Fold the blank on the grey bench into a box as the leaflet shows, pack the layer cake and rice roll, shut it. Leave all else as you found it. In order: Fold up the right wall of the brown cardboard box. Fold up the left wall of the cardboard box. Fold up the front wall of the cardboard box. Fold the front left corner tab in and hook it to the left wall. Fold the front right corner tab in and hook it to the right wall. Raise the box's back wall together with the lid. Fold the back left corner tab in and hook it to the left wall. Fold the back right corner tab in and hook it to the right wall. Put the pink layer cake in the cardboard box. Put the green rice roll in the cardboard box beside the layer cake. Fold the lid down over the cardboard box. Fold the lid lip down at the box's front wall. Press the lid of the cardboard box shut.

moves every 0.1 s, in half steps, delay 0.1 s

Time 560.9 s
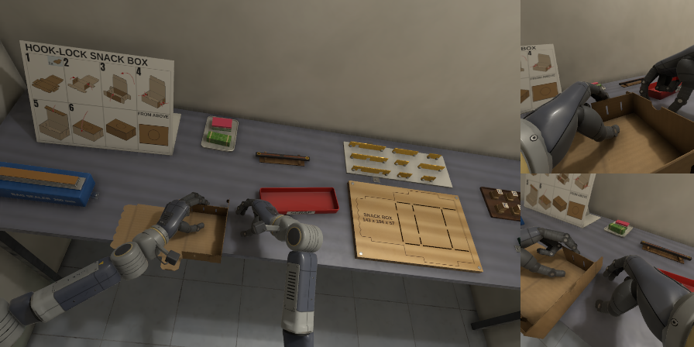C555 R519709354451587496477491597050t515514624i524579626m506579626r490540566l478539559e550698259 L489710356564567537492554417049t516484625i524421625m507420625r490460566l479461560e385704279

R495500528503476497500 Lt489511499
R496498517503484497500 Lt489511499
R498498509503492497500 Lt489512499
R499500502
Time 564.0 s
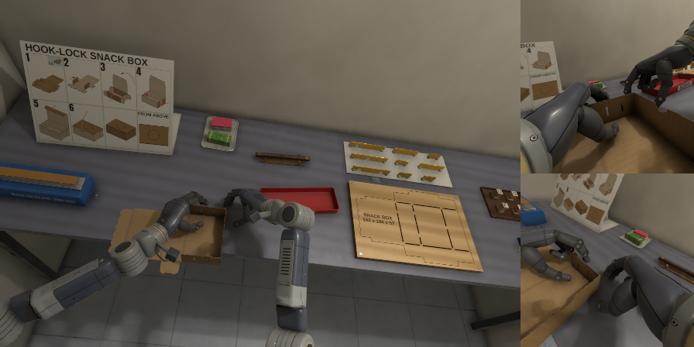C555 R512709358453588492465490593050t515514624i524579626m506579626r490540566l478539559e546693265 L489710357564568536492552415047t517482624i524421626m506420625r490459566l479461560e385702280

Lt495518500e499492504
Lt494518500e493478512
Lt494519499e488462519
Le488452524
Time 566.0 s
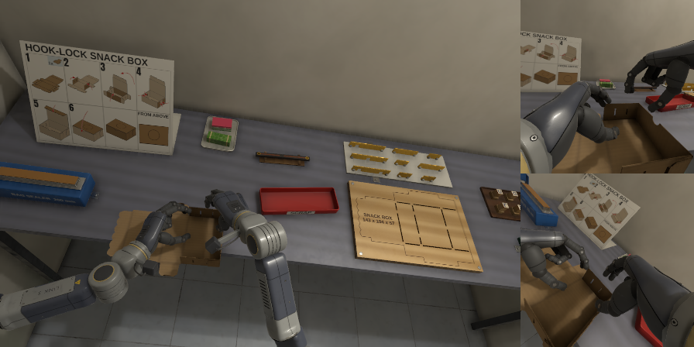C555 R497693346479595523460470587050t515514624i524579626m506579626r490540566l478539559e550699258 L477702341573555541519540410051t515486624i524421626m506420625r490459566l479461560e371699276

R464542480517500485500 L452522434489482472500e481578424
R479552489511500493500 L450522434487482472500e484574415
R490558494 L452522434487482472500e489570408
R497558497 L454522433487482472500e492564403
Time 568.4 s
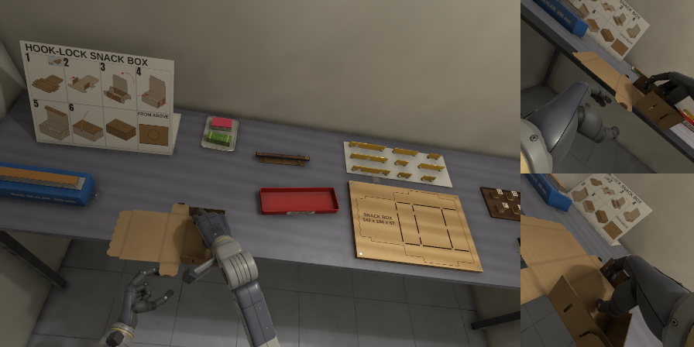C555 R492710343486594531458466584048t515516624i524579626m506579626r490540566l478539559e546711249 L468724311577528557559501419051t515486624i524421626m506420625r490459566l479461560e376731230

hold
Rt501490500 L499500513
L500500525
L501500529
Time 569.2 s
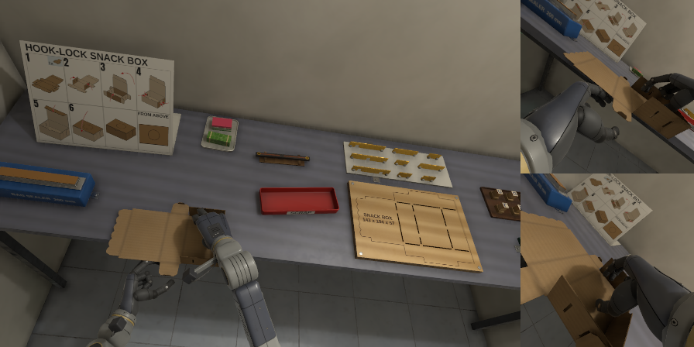C555 R492710343486594531458465584049t515515625i524579626m506579626r490540566l478539559e546711249 L466721317578533552552510415051t515486624i524421626m506420625r490459566l479461560e376731232

L492470502508524525500
L497468505504526524500
Rt501488500 L501468510497526521500
L506468515491526521500i500500499
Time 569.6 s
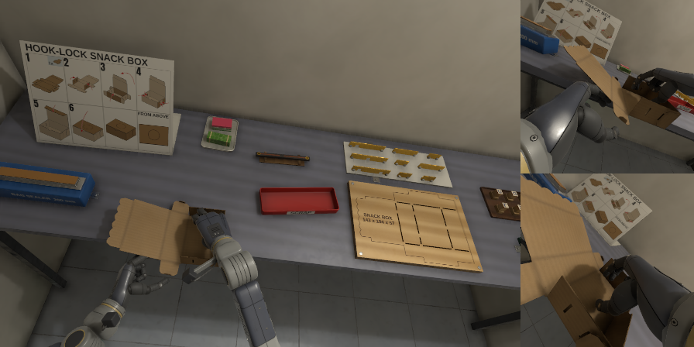C555 R492710343486594531458465584049t515515625i524579626m506579626r490540566l478539559e546711249 L466715319580547537532518407051t515486624i523421626m506420625r490459566l479461560e365721246

L511470518485524520500e466408608
L515474519478520520500e480398608
L515476519474514521500i501499500
L520478513472504522500
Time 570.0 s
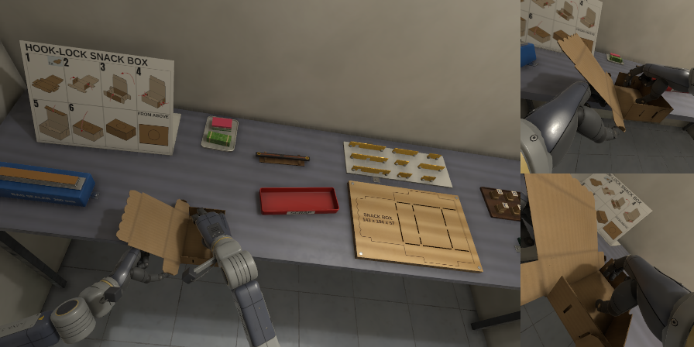C555 R492710343486594531458466584049t515515625i524579626m506579626r490540566l478539559e546711249 L468711322576561520518508402050t515486624i523422625m506420625r490459566l479461560e360701268

Rt501488500 L525482510472496520500
L531484507474488519500e559442568
L532488504478480518500t501499500e572448562
L533494502487474516500i500498501e583464551
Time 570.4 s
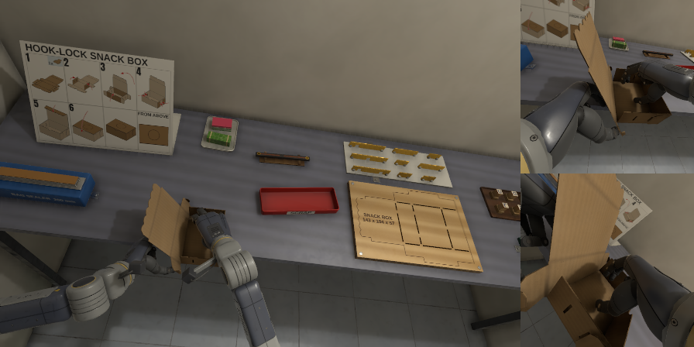C555 R492710343486594531458465584049t515515624i524579626m506579626r490540566l478539559e546711249 L474708323565575512526493404051t514487624i524421625m506420625r490459566l479461560e372687283

L533500500495470514500e582478539
L523502500500476508500e557490522
L511502501500484502500e532494510
Rt501487500 L503502503500486500500t502499500i501501500e522500505
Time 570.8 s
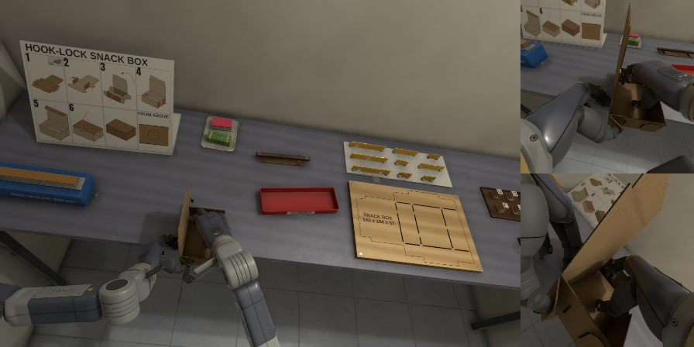C555 R492710343486594531458465584049t515515624i524579626m506579626r490540566l478539559e546711249 L478708324557579521543493410051t514486624i523419626m506420625r490459566l479461560e385684289

L503502505500486500500
L503502505500486500500
L504502507502490500500t501500500i500501500
L502502508500494500500
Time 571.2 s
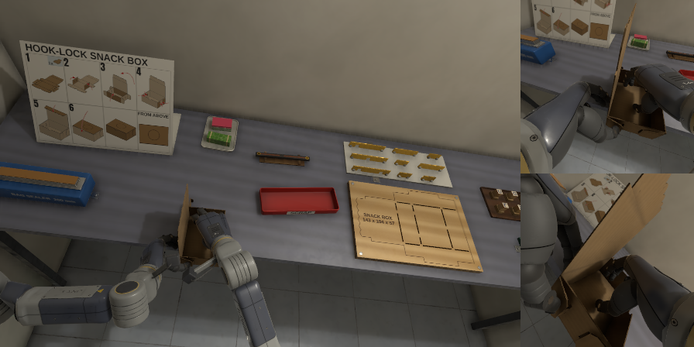C555 R492710343486594532458465584049t515515624i524579626m506579626r490540566l478539559e546711249 L479708325555579527551493414050t515485624i524420626m506420625r490459566l479461560e389684289

Rt501487499 L502502508500496500500
L502500508
Rt501486500 L501500506
L501502504
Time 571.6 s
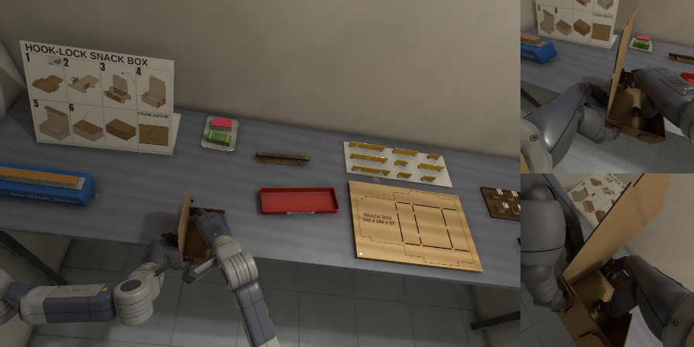C555 R492710343486594532458465584049t515515624i524579626m506579626r490540566l478539559e546711249 L479708326555579528552493415052t514487624i524421626m506420625r490459566l479461560e390684290

Rt501487501 L500504502
L496504493
R500516498t502488500 L486502485t503497501
L450500490e452502490
L418498502500502500500t500499500e416504478
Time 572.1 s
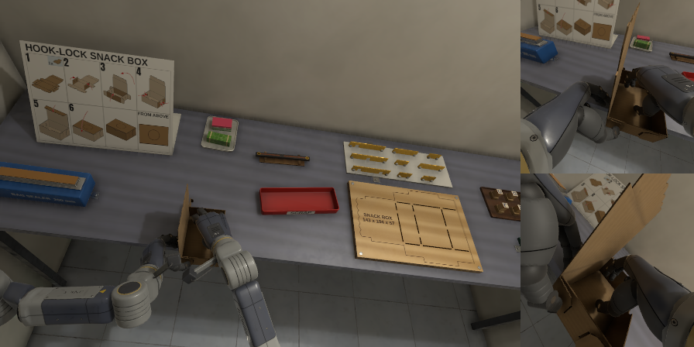C555 R492710343485594531458465584049t516515624i524579626m506579626r490540566l478539559e546711249 L477708324555579528552493415050t516485625i524421626m506420625r490459566l479461560e385685288

L428498516500510500500t499500500e419502473
L461500526502520501500
Rt501488500 L488502534505528503500t499501500
L502502539505534503500
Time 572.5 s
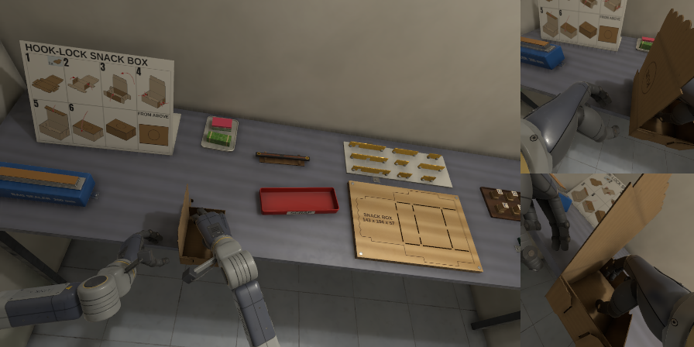C555 R492710343486594531458465584050t515514624i524579626m506579626r490540566l478539559e546711249 L464708329557579523543495410050t516485625i524421626m506420625r490459566l479461560e371685283

L506500540505536503500
Rt501489501 L504500540505536503500e478484493
L504500540507536502500e481480497
L507500542507536502500
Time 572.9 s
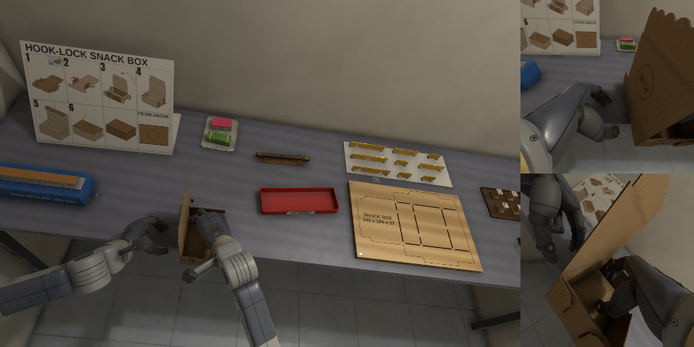C555 R492710343486594532458465584049t515515624i524579626m506579626r490540566l478539559e546711249 L466709338560580508514500401050t515486625i524421626m506420625r490459566l479461560e366682282

L507500542505536503500
L506500540505536503500
L508500539507536502500
Rt500490501 L508500541507534502500
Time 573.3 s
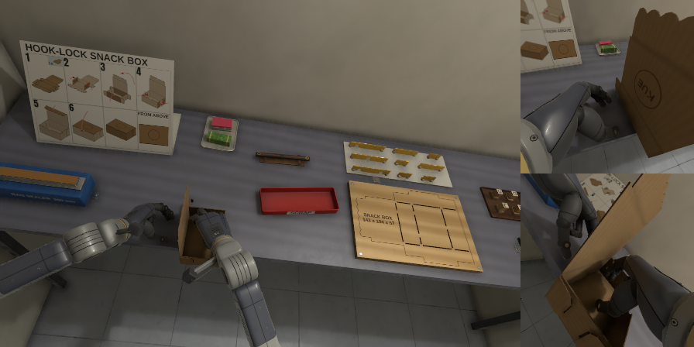C555 R492710343486594531458465584049t515515624i524579626m506579626r490540566l478539559e546711249 L467709347558581495487503401050t515486625i524421626m506420625r490459566l479461560e366679283

L508498541507534502500e527492516
L510500541507536502500e536496518
L511500536507532502500
Rt501489500 L511502528505526503500
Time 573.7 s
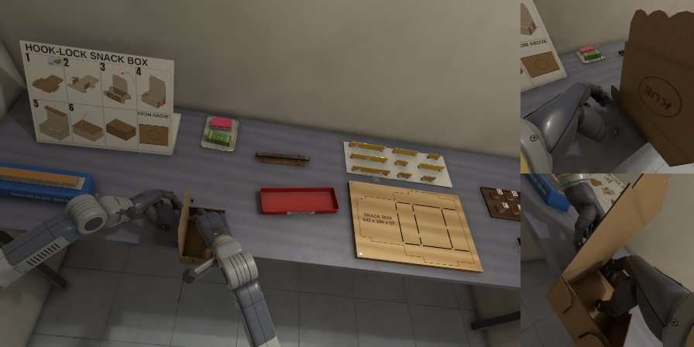C555 R492710343486594531458465584049t515515625i524579626m506579626r490540566l478539559e546711249 L469709355555582485465507407050t515486625i524421626m506420625r490459566l479461560e374679286

L507500521502520501500
L505500513502514501500
hold
L500500500
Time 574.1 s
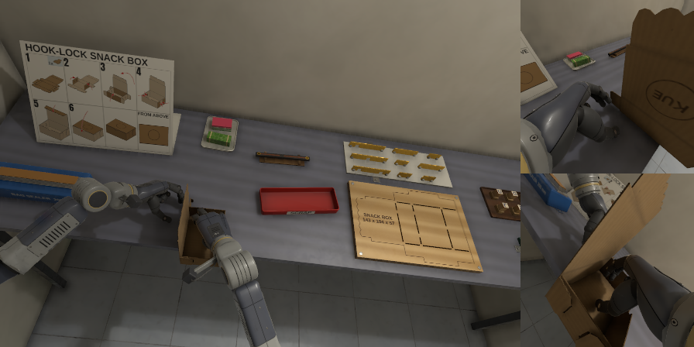C555 R492710343486594531458466584049t515515624i524579626m506579626r490540566l478539559e546711249 L470709359552583480453508412050t515486625i524421626m506420625r490459566l479461560e379679288

hold
hold
Rt500489500
hold
hold
L501500498
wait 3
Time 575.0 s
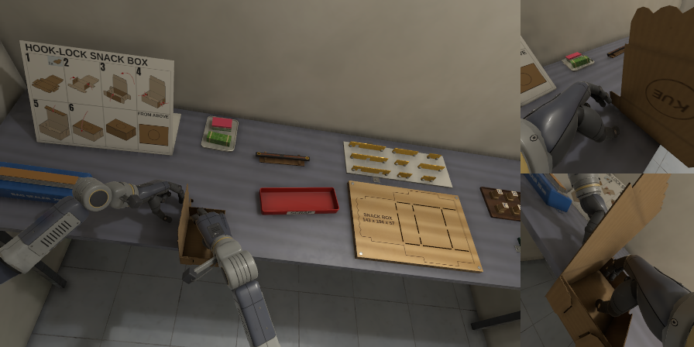C555 R492710343486594531458465584049t515515624i524579626m506579626r490540566l478539559e546711249 L470709358552583480453508412050t515486625i524421626m506420625r490459566l479461560e379679288

L510500498
L518500497
L524500498
L527500499
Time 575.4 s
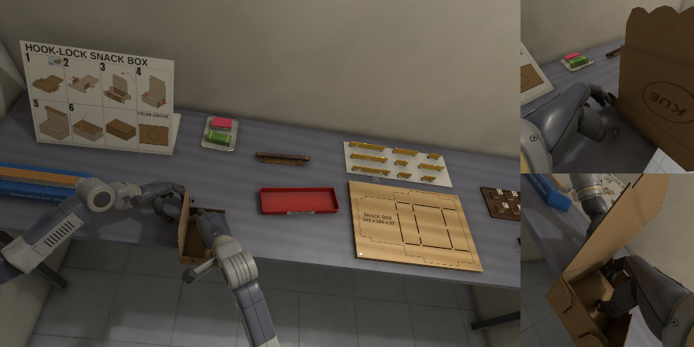C555 R492710343486594531458465584049t515515624i524579626m506579626r490540566l478539559e546711249 L474709358552583480453508412050t515486625i524422626m506420625r490459566l479461560e381679289

L526500495
L526498489i500499500
L523498484
L517500479
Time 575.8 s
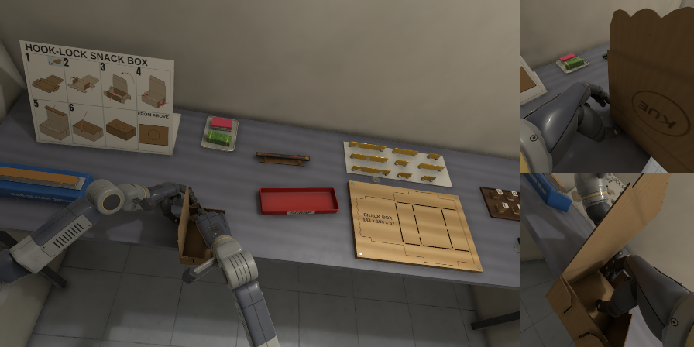C555 R492710343486594531458465584049t515515624i524579626m506579626r490540566l478539559e546711249 L479709356552583480453508412050t515486625i524421626m506420625r490459566l479461560e384679290

L510502481i500499500
Rt501488500 L505500486e494494500
L500500492
L500500494
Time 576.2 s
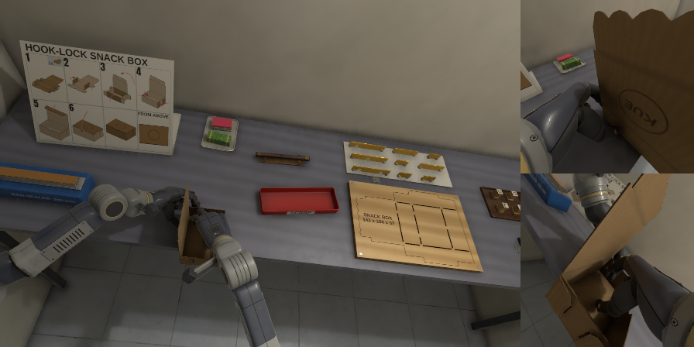C555 R492710343486594531458465584049t515515624i524579626m506579626r490540566l478539559e546711249 L480709354552583480453508412051t515486625i524419626m506420625r490459566l479461560e382678290

hold
Rt501489500 L500502498i500503500
L486500512i500503499
L475500525i500504499
L481498521
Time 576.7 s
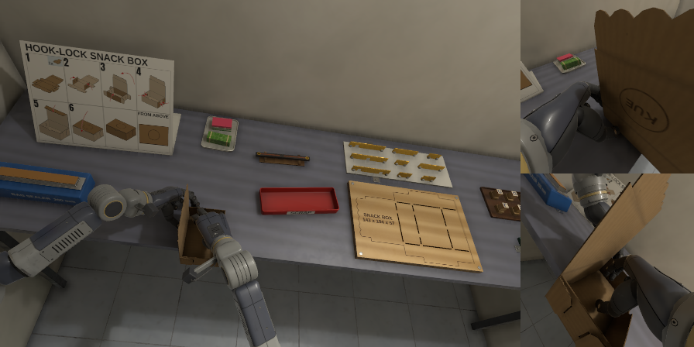C555 R492710343486594531458465584049t515515624i524579626m506579626r490540566l478539559e546711249 L477709356552583480453508412050t515486625i524421625m506420625r490459566l479461560e382679289

Li500500501
Li500499501
L500500500
L496500501
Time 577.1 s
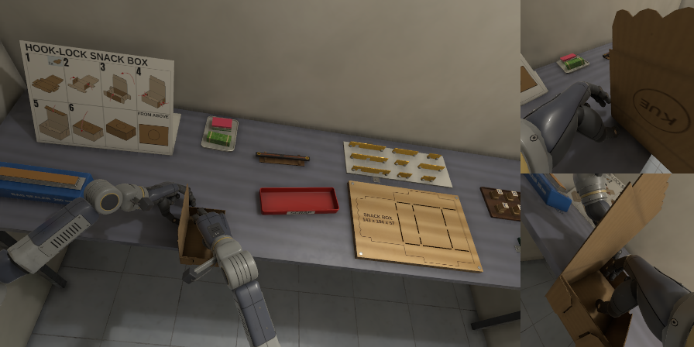C555 R492710343486594531458465584049t515515624i524579626m506579626r490540566l478539559e546711249 L476709357552583480453508412050t515486625i524421626m506420625r490459566l479461560e383679289

R498514500t500489501 L483498498
R499512504 L467496498
R499512513 L460494498
R501514518t500491500 L462488497
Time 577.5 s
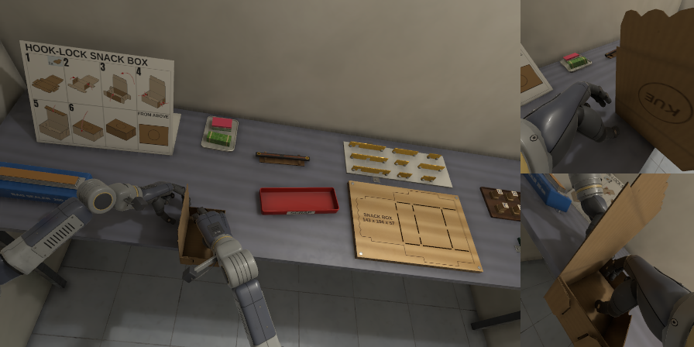C555 R492710344485594531458466584053t517511625i524579626m506579626r490540566l478539559e546710250 L471708357552583480453509412050t515486625i524421626m506420625r490459566l479461560e378680288

R501516527t499494500 L477458500e483478498
R503516534502500500500t497498500 L494432500e493460506
R504518540i500498500m500500499 L500450500500500500500e500470506
R503518545t497514500i499494500m500496499r500500498l501500499 L500482502
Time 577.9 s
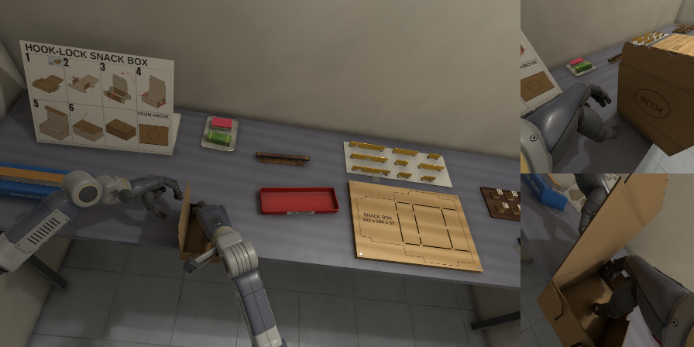C555 R492710350486594531458466584057t519506624i524579626m506577625r490540566l478539559e545707254 L468698357552583481453509412050t515486625i524421626m506420625r490459566l479461560e376674288

R502518547t498524498i499489499m500491498r500500497l501500497
R504518547t498529496i499489498m500490498
R503510543t497498500i500505500m500505501r500500502l500500501e493484520
R501498537t497486502i501510501r500500502l500500502 L501498496
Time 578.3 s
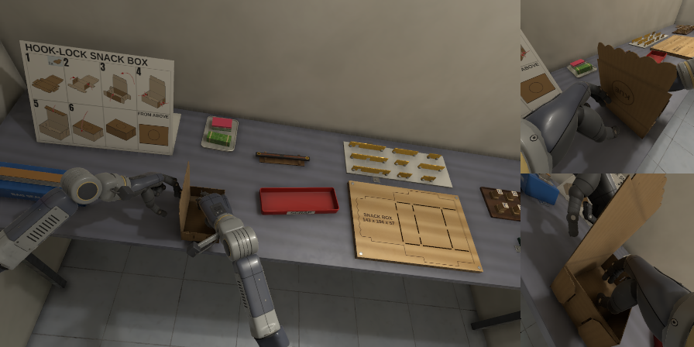C555 R493712361486594530458467584024t517530622i523569624m506570623r490540564l479539557e543703259 L468698358552583480453508412050t515486625i524421626m506420625r490459566l479461560e376674288

R500474516t497480502
R500456502t495483501r500500501l500500501
R499436496t498494500 L500500498
R499428494t500502500m500501500
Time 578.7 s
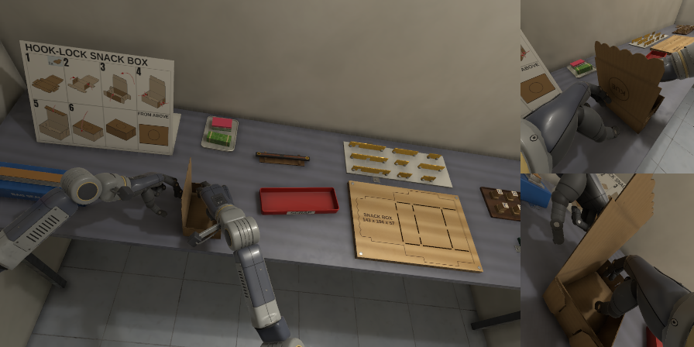C555 R493704363486594531458466584055t514509625i524579626m506579625r490540566l479539559e543699263 L468698357552583480453509412050t515486625i524421626m506420625r490459566l479461560e376674288

R497424482t501505500
R495424466e517464510
R498424451
R495426441
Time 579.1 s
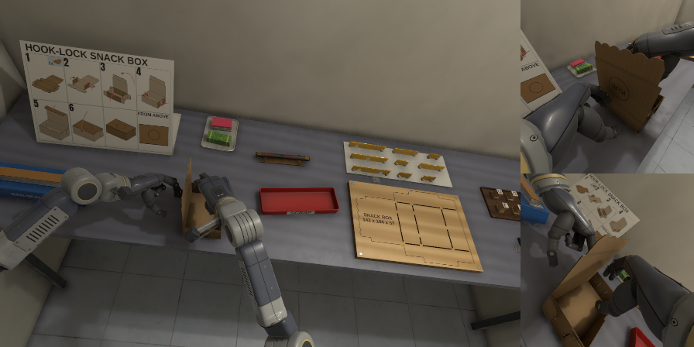C555 R492687357486594532458465584051t515513625i524579626m506579625r490540566l479539559e547691265 L468698357552583480453509412050t515486625i524421626m506420625r490459566l479461560e376674288

R494434444
R496444453
R497460466
R498474478
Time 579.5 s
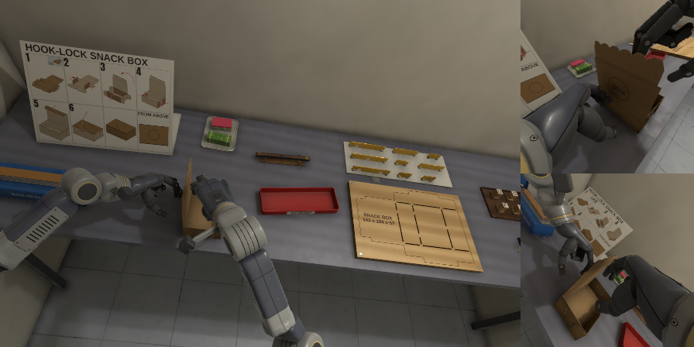C555 R491675346486594532458465584051t515514625i524579626m506579625r490540566l479539559e550687265 L468698357552583480453509412050t515486625i524421626m506420625r490459566l479461560e376674288

R499488488
hold
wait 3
R498498499
L499498496
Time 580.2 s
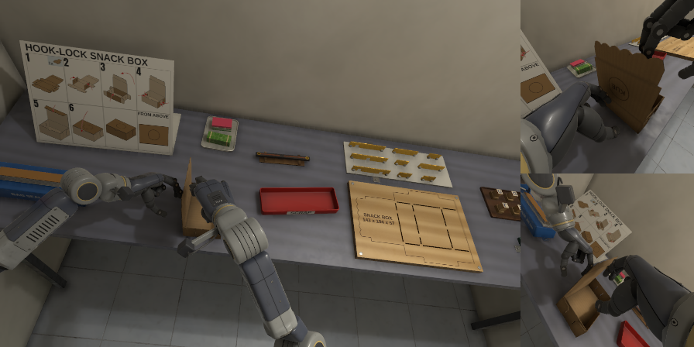C555 R491674345486594531458465584051t515514625i524579626m506579625r490540566l479539559e550686265 L468698357552583480453509412050t515486625i524421626m506420625r490459566l479461560e376674288

hold
R500498498
L500498498
hold
R499498496
R499488496e502486500 L500488498e502490501
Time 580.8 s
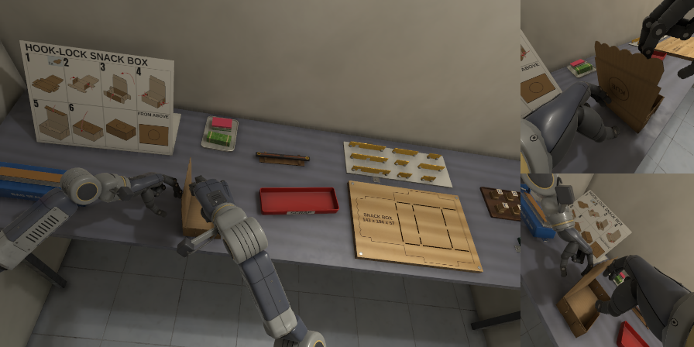C555 R491673345486594531458465584051t515514625i524579626m506579625r490540566l479539559e550686266 L468698357552583480453509412050t515486625i524421626m506420625r490459566l479461560e376674288

R500472498e502470500 L500472498e502474501
R500458498e499458502 L500458498e504462501
R500450498e497452505 L499450496e504456501
R500448498e497452505 L499448496e504454501
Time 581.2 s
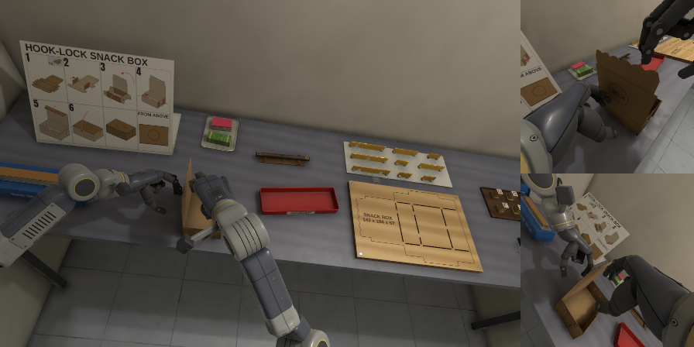C555 R491666345486594531458465584051t515514625i524579626m506579625r490540566l479539559e550678266 L468691357552583480453509412050t515486625i524421626m506420625r490459566l479461560e376666288

R500452498e499454502 L500450498e504456501
R500458498e498458500 L500458498e504460501
R500470498e499466496 L500470498e502464500
L500486498
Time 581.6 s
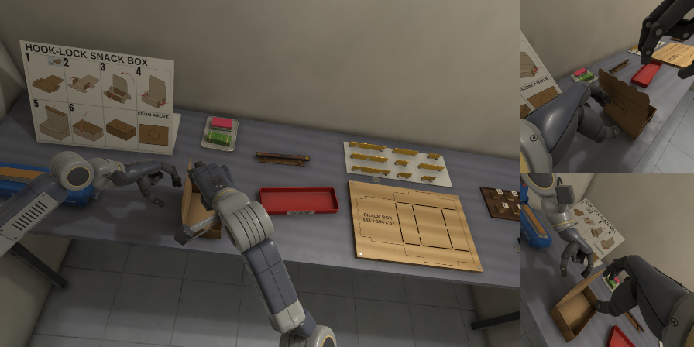C555 R491657345486594531458465584051t515514625i524579626m506579625r490540566l479539559e550669266 L468681357552583480453509412050t515486625i524421626m506420625r490459566l479461560e376657288

hold
R500500498
hold
hold
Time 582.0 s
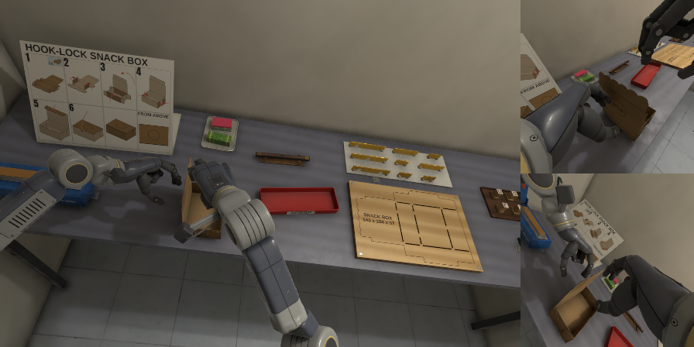C555 R491656345486594531458465584051t515514625i524579626m506579625r490540566l479539559e550668265 L468681357552583480453509412050t515486625i524421626m506420625r490459566l479461560e376656288

hold
B506502506
B515505515
B526509525
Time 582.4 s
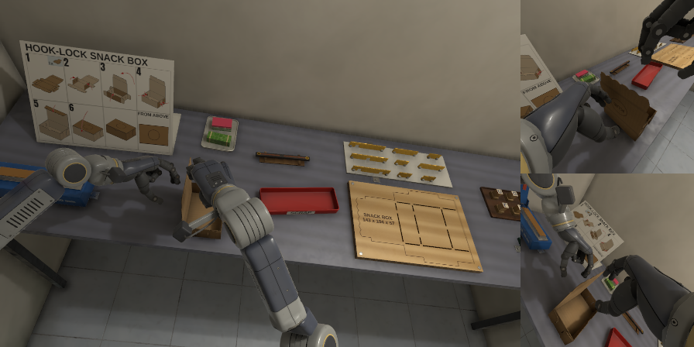C555 R488655348485594532456465583051t515514625i524579626m506579625r490540566l479539559e548668270 L464680359552583482455509411050t515486625i524421626m506420625r490459566l479461560e373656290

B535513533
B542515540
B546517544
B547518545
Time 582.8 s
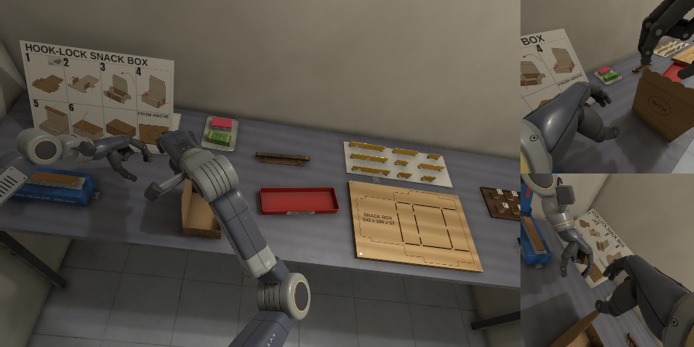C555 R460656373481594529445465576051t515514625i524579626m506579625r490540566l479539559e533668299 L435681381554583488467508406050t515486625i524421626m506420625r490459566l479461560e357656298

L499496494 B546517544
B542515541
B536513536
B528511527
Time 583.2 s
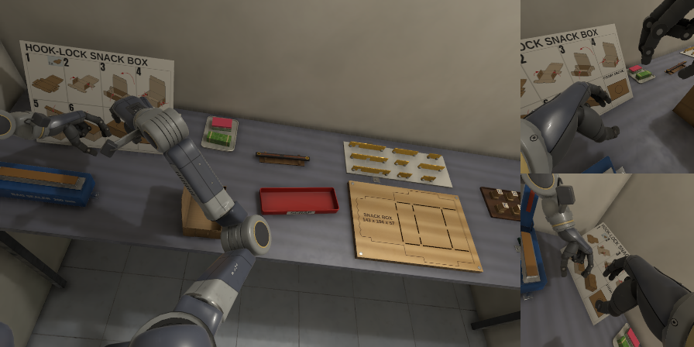C555 R436656389478594526437466570051t515514625i524579626m506579625r490540566l479539559e514668327 L410681395555583494477508403050t515486625i524421626m506420625r490459566l479461560e339656304

B518507518
R504496494500500500500 B508503508
hold
hold
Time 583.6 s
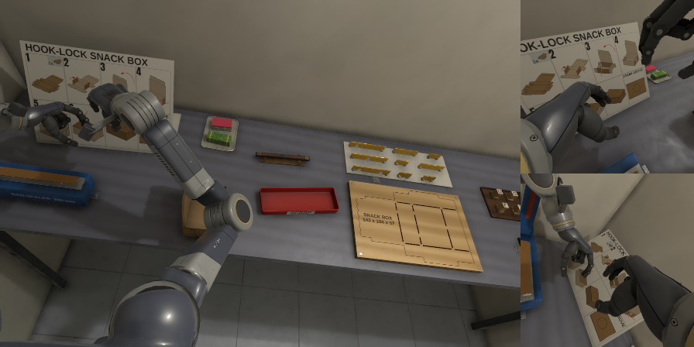C555 R428656393477594526435466568051t515514625i524579626m506579625r490540566l479539559e508668334 L403680397556583496480509402050t515486625i524421626m506420625r490459566l479461560e334656305

hold
hold
hold
hold
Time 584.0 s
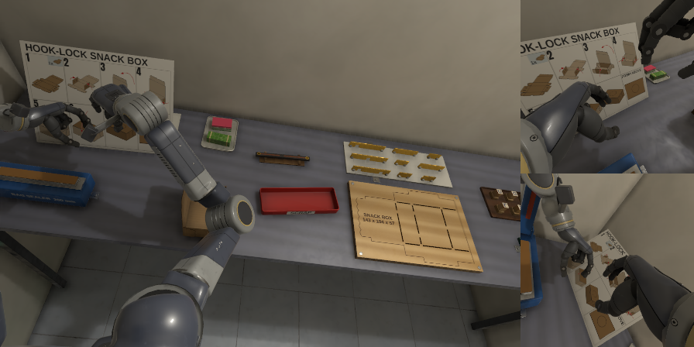C555 R428656393477594525435466568051t515514625i524579626m506579625r490540566l479539559e508668334 L403681398555583496481509402050t515486625i524421626m506420625r490459566l479461560e335656305

hold
hold
hold
R540522504498512500500 L523502481498496500500
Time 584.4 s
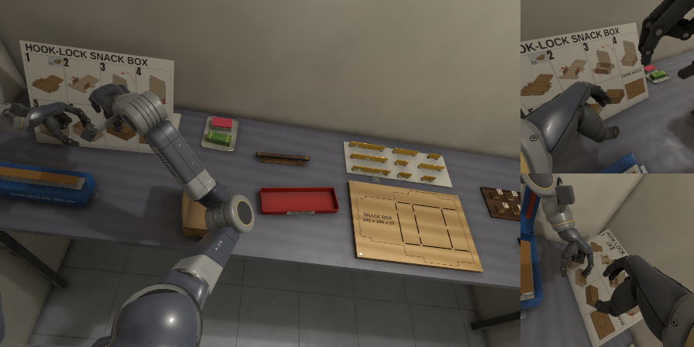C555 R428656393477594526435466568051t515514625i524579626m506579625r490540566l479539559e508668334 L403680398555583496481509402050t515486625i524421626m506420625r490459566l479461560e334656305

R580544510496524500500 L546506464496494500500
R595550514496526500500 L556506456496492500500
R591548520496526500500 L556506456496492498500
R587548530494526500500e532528465 L552506458496492498500e500488502
